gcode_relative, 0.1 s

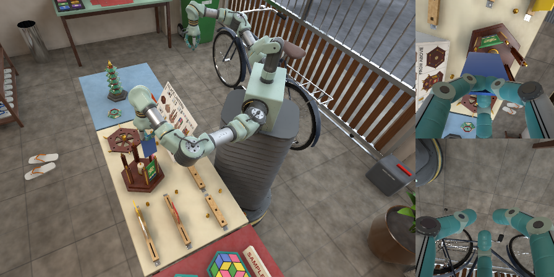R 531 -430 376, 0 0 -100, 44 -90 0, 24, tips 0 -20 147, 17 10 147, -17 10 147. L 480 396 375, 0 0 -100, -1 100 0, 0, tips 0 7 144, 5 -1 144, -8 -6 145. Base. Camera 77 1048 1241, 13 -64 -76, -96 -27 7

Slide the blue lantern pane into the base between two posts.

T1 G91 G1 X0.0 Y0.0 Z0.0 A0.0 B0.0 C0.0 S24.3
T2 G91 G1 X17.4 Y-13.7 Z2.0 A0.0 B0.0 C-5.6 S26.5
